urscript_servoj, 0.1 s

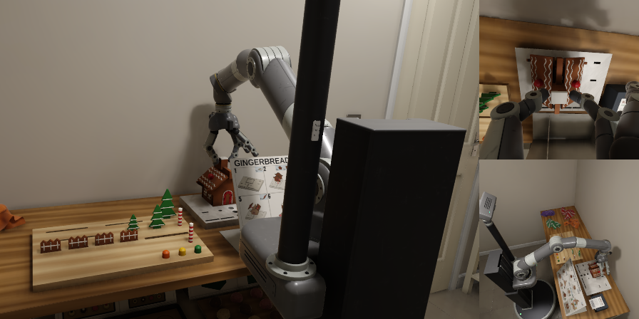R joints -8 50 -11 59 -21 86 57, 765 8 192, 0 -7 -100, 13 -99 7, 38, tips 0 -32 176, 30 120 161, 0 30 179, -30 120 161. Torso joints 803. Base. Camera -630 497 594, 90 -36 -26, -35 -93 7
servoj([-0.1310, 0.8664, -0.1846, 1.0236, -0.3603, 1.4979, 0.9899])
rq_move(191)
set_thumb([0.000, -0.032, 0.176])
set_index([0.030, 0.120, 0.161])
set_middle([0.000, 0.030, 0.179])
set_ring([-0.030, 0.120, 0.161])
set_torso([0.803])
set_base([0.000, 0.000, 0.0000])

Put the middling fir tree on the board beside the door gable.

servoj([-0.1327, 0.8485, -0.1904, 1.0026, -0.3782, 1.5474, 0.9683])
set_index([0.030, 0.124, 0.158])
set_ring([-0.030, 0.124, 0.157])
set_base([0.000, 0.000, 0.0002])
